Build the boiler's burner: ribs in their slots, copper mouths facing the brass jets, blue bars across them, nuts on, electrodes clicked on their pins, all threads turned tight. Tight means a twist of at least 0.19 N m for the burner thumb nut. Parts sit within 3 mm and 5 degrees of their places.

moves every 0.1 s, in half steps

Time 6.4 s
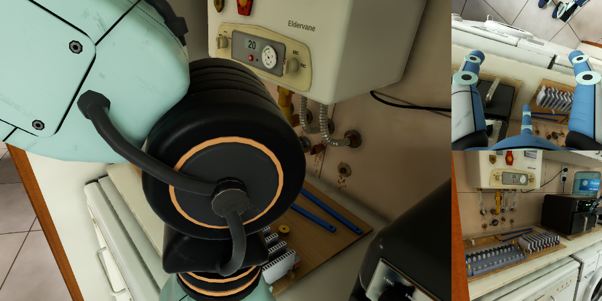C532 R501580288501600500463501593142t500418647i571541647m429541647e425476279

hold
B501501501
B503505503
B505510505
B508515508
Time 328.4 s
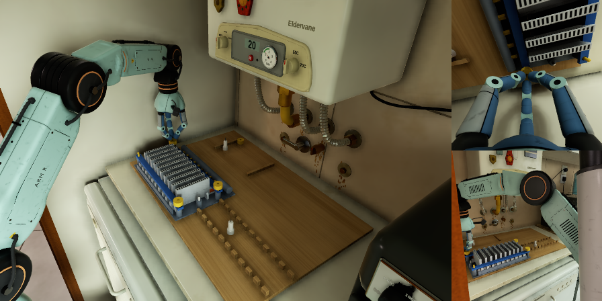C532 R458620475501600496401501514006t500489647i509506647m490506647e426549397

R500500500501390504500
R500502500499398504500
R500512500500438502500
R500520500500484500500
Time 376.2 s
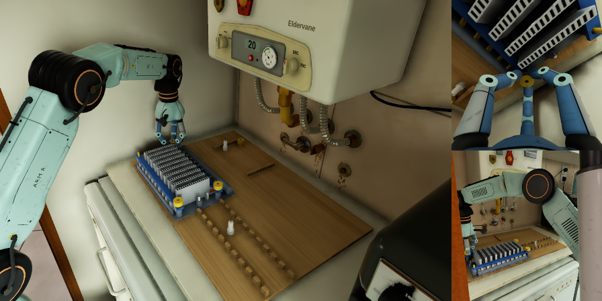C532 R458626475501600500419500558019t500483646i517504645m487512646e427548395

R500498500500526502500
R500498502500524502500i480500491m512483490
R500500502500522500500i480501491m511482490
R498500501500520500500i479503491m510481491
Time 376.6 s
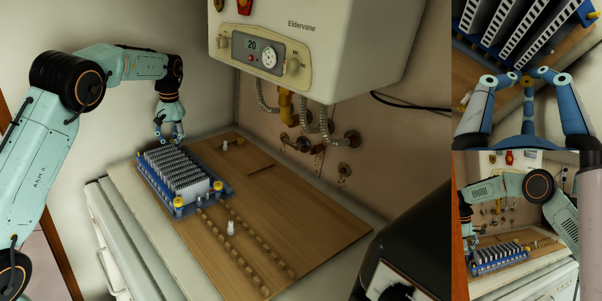C532 R458626475500600500430500571018t500483646i517503645m488513645e427548395

R498498501500518500500
R500498502500516500500i479505492m509479491
R500498502500514500500
R500498502500510500500t500511495i484502494m509485493
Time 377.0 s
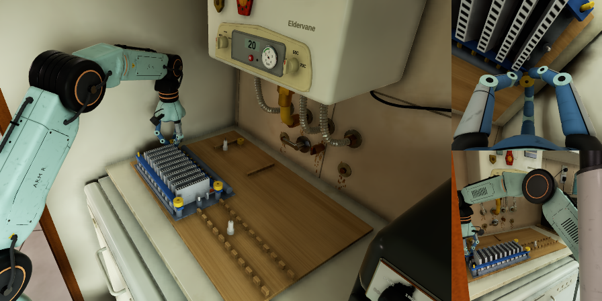C532 R458626475500600500437500578018t500483646i517502645m488513645e427548395

R500498502500506500500t500504498i495501498m503495498
Rt500499500i501501500m499500500
Rt500497500i502503500m497501500
Rt500495500i503504500m495501500
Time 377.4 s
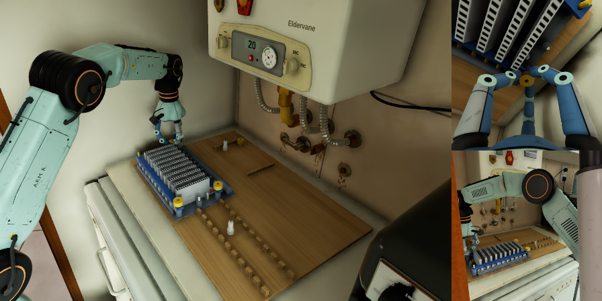C532 R458625475500600500438500579024t500480647i520503645m486515646e427548395

Rt500493500i504507501m492500501
Rt500495500i503509501m494499501
Rt500498500i501507501m496498501
hold
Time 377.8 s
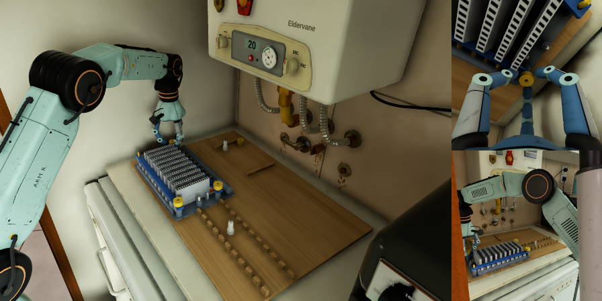C532 R458625475500600500439500579034t500475647i522512646m480513647e427548395

Rm498499500
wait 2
R500494500
R502486500500502500500
R513476507502506499500
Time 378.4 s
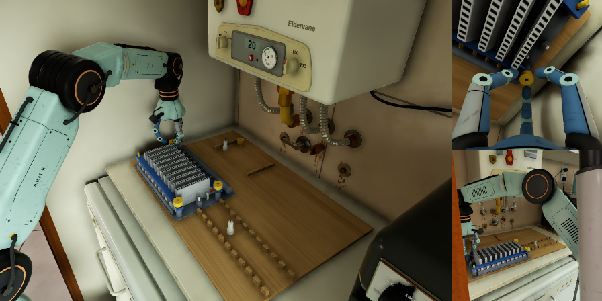C532 R458624475500600500439500579034t500475647i522512646m478513646e427548395

R529472515503510495500t500501500m501500500
R552476525506516491500t500505498i495498498m505497498
R572480535511522488500t500501500i500501500m501500500
R584486543514526485500i500500501
